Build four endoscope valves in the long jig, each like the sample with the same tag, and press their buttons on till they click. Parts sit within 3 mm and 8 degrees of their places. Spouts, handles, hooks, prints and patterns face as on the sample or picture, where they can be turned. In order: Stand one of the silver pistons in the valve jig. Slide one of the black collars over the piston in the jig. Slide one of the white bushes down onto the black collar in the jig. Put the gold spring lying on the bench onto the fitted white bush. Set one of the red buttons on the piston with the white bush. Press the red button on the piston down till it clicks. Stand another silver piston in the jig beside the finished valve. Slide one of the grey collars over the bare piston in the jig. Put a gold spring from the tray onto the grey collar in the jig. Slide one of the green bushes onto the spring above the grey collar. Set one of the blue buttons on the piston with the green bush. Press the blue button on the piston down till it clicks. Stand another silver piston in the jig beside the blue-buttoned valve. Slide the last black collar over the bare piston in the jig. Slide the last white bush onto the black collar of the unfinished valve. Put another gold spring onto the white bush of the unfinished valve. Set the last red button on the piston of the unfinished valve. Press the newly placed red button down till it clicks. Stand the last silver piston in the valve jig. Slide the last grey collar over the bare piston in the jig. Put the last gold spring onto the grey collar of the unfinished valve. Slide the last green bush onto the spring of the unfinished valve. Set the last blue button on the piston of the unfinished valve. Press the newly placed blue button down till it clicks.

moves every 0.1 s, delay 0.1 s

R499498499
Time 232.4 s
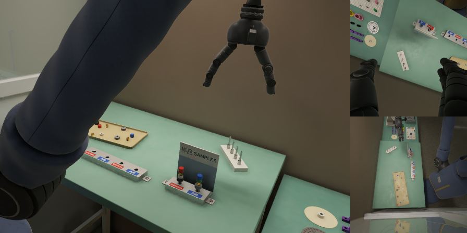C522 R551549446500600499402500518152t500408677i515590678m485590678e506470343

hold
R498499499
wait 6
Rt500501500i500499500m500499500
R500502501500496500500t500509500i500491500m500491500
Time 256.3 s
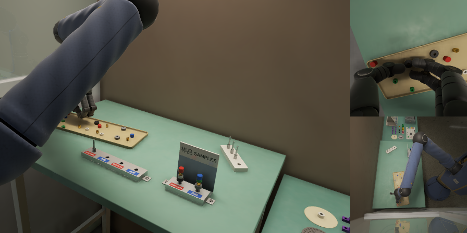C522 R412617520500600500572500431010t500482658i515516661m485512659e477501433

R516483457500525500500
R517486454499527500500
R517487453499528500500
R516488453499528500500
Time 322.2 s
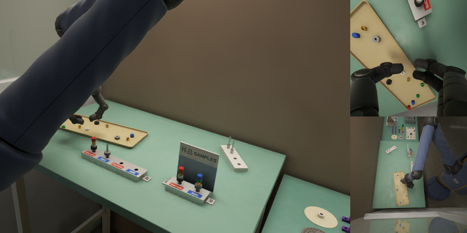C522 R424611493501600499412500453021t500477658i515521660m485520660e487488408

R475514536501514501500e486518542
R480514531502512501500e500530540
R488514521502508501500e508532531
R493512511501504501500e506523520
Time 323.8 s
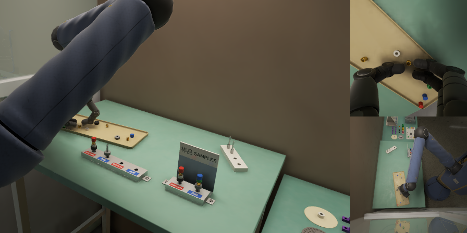C522 R414623507500600500404500471014t500481657i515519659m485519659e483500427

Rt500498501i500501501m500501501
Rt500498501i500500501m500500501
hold
R500501499
R500504499
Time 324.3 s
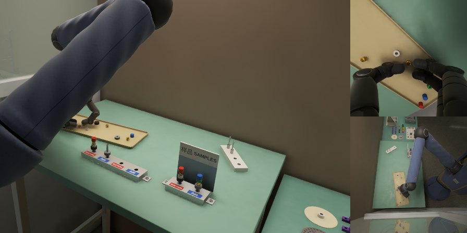C522 R414623507500600500404500471016t500480658i515519660m485519660e483501427

R499505499
R499504498
hold
hold
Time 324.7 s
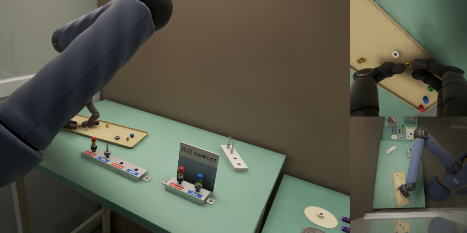C522 R414625507500600500404500471015t500480658i515518659m485519660e484501428

R500500499
Ri500501501
Rt500504501i500497501m500496501
R500499499t500505501i500496501
R500498498m500495500
Rt500499500i500499500m500499500
R500499499t500501499i500499499m500498499
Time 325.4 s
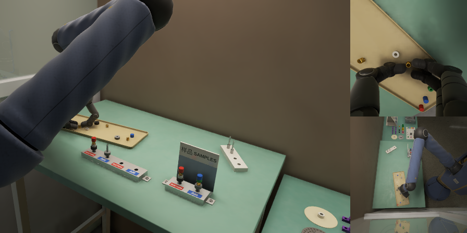C522 R414625507500600500404500471008t500484659i515515660m485515660e484501428

Ri500499499
hold
hold
Ri500499500
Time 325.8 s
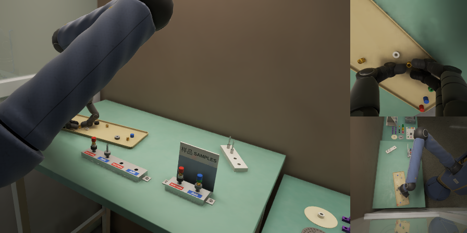C522 R414625507500600500404500471006t500485658i515515659m485514660e484501428

hold
hold
hold
R500492499i500499500m500499500
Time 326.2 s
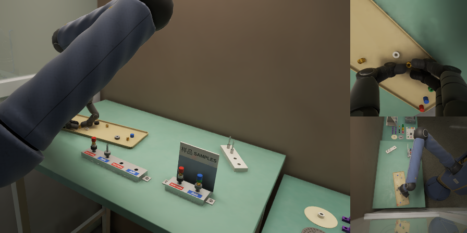C522 R414625507500600500404500471006t500485658i515514660m485514660e484501428

R500484497
R504478490500497500500t500501500
R510477481500493500500
R517478471500490500500
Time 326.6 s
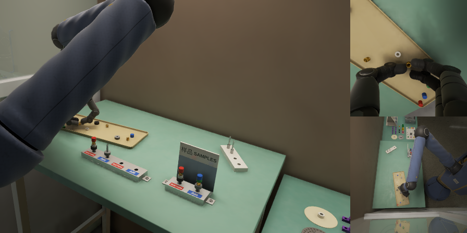C522 R416618505500600500405500467005t500485658i515513660m485513660e487498422

R522480463500487500500
R524482460500486500500i500499500e530504466
R524484459499485499500e530506466
R524485459499485499500
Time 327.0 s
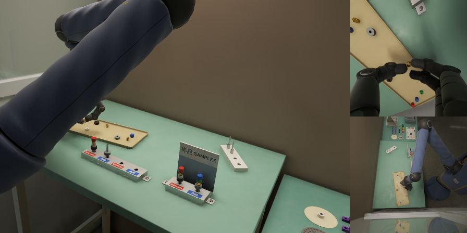C522 R426610489499600501414500449005t500486658i515513660m485513660e501499405

R523485459499485499500m500499500
R524486458499485499500
R525487458499485499500t500501500
R524492460499485499500
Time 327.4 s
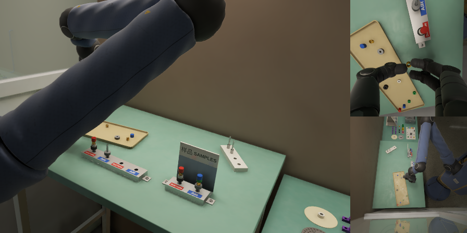C522 R438604471499600501428500431004t500486658i515513660m485512659e514503387

R523496462499486499500
R521500464499487499500i500499500e516508465
R519503467499488499500e503492461
R513505475499491499500e495484466
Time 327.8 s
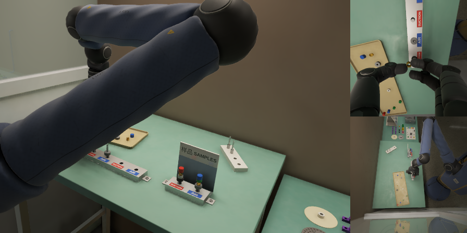C522 R448604456499600501444500417004t500486658i515513660m485512659e522506370

R508506484499494499500i500498499e493485477
R504505492e495491488
hold
Rt500501499
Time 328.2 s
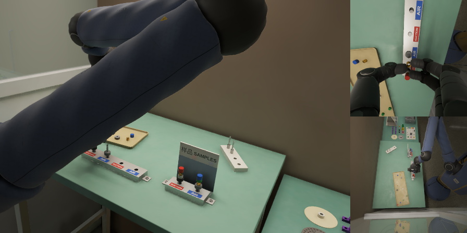C522 R452606450500600500450500413003t500486658i515513660m485512659e519501364

hold
R500498498
R502500497e501500496
R504502497t500501500e499496493
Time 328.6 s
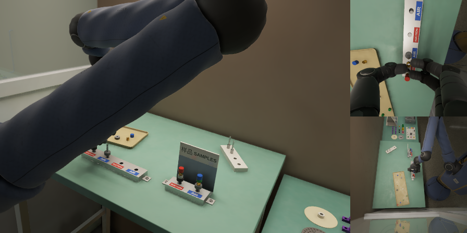C522 R452606450500600500450500413003t500486658i515513660m485512659e519501363

R504503497e497494492
R503503498e496494493
R501502498e498497496
R500501499
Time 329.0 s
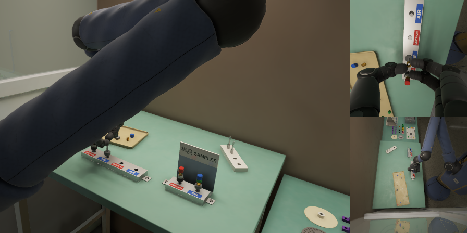C522 R454608449500600500450500413003t500486658i515513660m485512659e517498361

R500501499
R499501499
R498501499
R498501500
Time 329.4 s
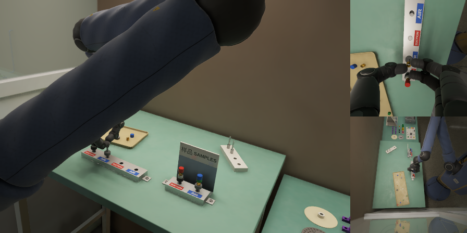C522 R454609449500600500450500413003t500486658i515513660m485512659e517498361

R499501499
R499501499
hold
R499499499
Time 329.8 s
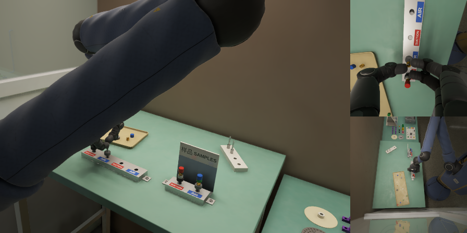C522 R454611449500600500450500413003t500486658i515513660m485512659e517498362

hold
hold
R500503499
R500508499
R499508499
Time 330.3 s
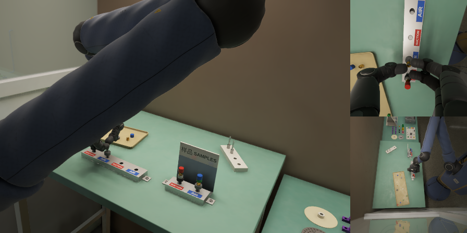C522 R454613449500600500450500413003t500486658i515513660m485512659e518500363

R499506499
R499504498
R499503498
hold
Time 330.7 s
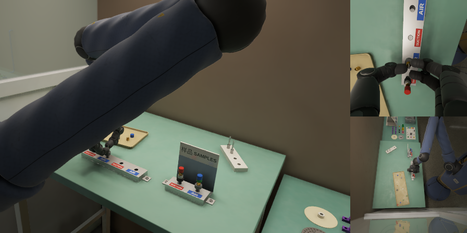C522 R454615449500600500450500413003t500486658i515513660m485512659e519501364

hold
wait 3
R499499499i500499500
Rt500499500i500499500
Rt500498500i500502500m500502500
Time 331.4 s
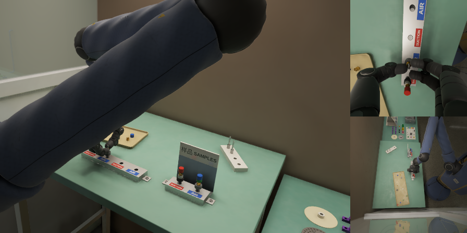C522 R454616449500600500450500413003t500486658i515513660m485512659e519501364

R499496499t500497500i500503500m500503500
R499489499t500496500i500505500m500505500
R498481500t500493500i500507500m500507500
R493475506m500506500
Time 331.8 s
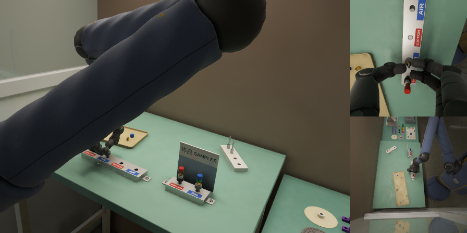C522 R454613449500600500450500413010t500483659i515516660m485515659e518499362

R486474515500501500500
R477481527500502500500
R470489535500502500500
R467496537500502500500
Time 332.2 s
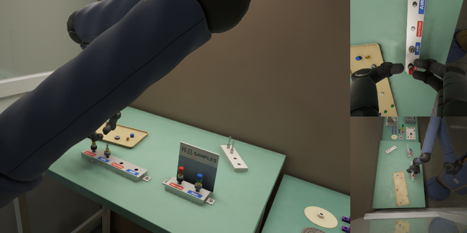C522 R446604458500600500449500414020t500478658i515521660m485520660e508491373

R467500537501502500500
R467502537501502501500
R467504537501502501500
R467506537501503501500
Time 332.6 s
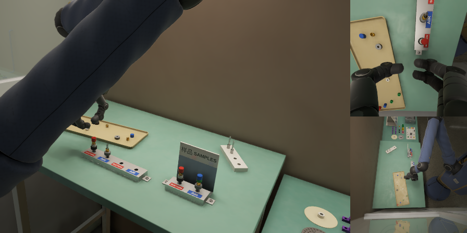C522 R431605475501600499446500416020t500477659i515521660m485520660e494485393

R467507537
R468507537502502501500
R468507536502502501500
R468508536501502501500e477509540
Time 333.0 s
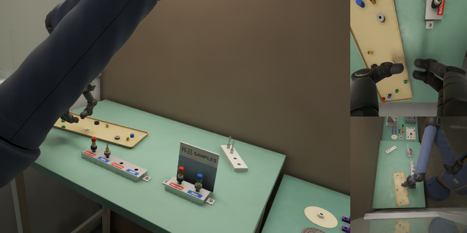C522 R416609492501600499443500418020t500477659i515521660m485520660e480484410

R469508535501503501500e482517543
R470509535e485521542
R471509535501502500500e485524542
R473509532501502500500e487527540
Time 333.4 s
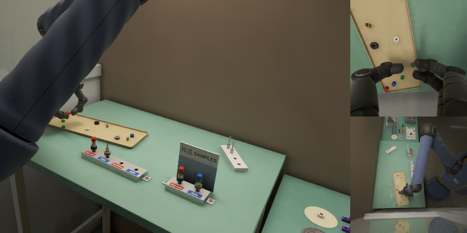C522 R402613507500600499441499419020t500477659i515521660m485520660e470491429

R475510527501502500500e492530536
R482510519e499529529
R490511510e501521519
R495506503
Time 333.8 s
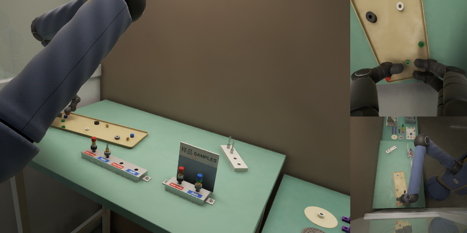C522 R393618518501600499439500421020t500477659i515521660m485520660e466502441

R498501500
hold
hold
R499503499
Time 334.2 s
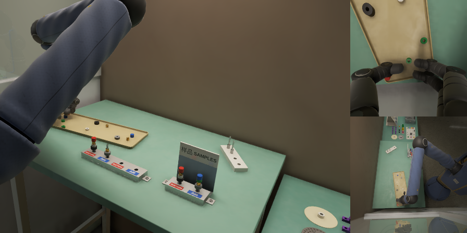C522 R392620519501600500439500421020t500477659i515521660m485520660e466502441

R499507499
R499507499
R500505498
R500503498
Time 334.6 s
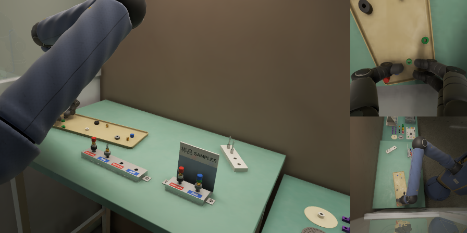C522 R392623519500600500439500421020t500477659i515521660m485520660e466504442

R499502498
R499501499
hold
hold
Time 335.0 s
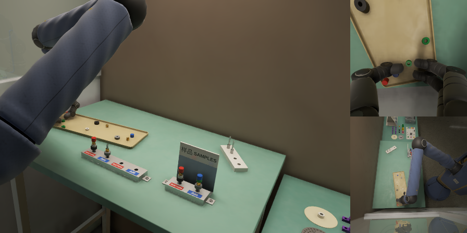C522 R392624519500600500439500421020t500477659i515521660m485520660e467504443

hold
Rt500506500i500495500m500496500
hold
R499498498i500495500m500496501
Rt500503500i500495500m500496500
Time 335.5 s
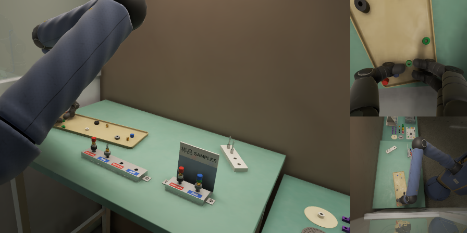C522 R392624519500600500439500421011t500483658i515517660m485517660e467504443

Rt500503500i500496500m500495500
Rt500503500m500496500
Rt500500499i500499499m500499499
Rt500501498i500498498m500499499
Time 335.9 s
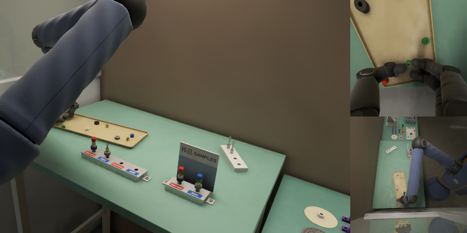C522 R392624519500600500439500421006t500485659i515514660m485513660e467504443

hold
Rt500503499i500497499m500498500
hold
hold
